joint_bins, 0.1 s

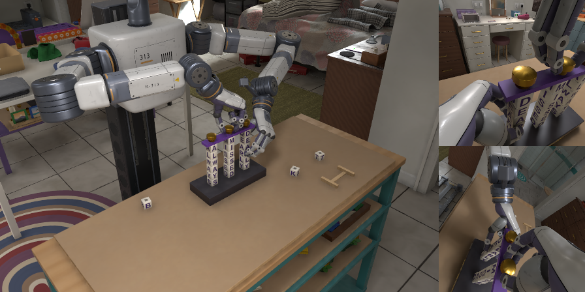R joints 102 36 -91 108 102 -55 -2, 479 -2 1014, 0 0 -100, 27 96 0, 20, tips 15 28 124, 24 62 125, 6 63 125, -10 40 63, -21 39 57. L joints 75 58 -90 123 57 -34 79, 481 66 907, -13 -63 -77, -98 21 0, 19, tips 15 -30 125, 24 -65 125, 6 -63 125, -10 -43 56, -22 -42 51. Torso joints 634. Base. Camera 1189 -668 1564, -63 56 -53, 67 74 -1

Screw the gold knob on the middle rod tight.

137 126 120 137 105 125 179 12 128 128 128 128 127 128 128 127 128 128 128 128 128 128 127 128 128 128 128 128 128 128 11 128 128 128 128 128 128 128 128 128 128 128 128 128 128 128 128 128 128 128
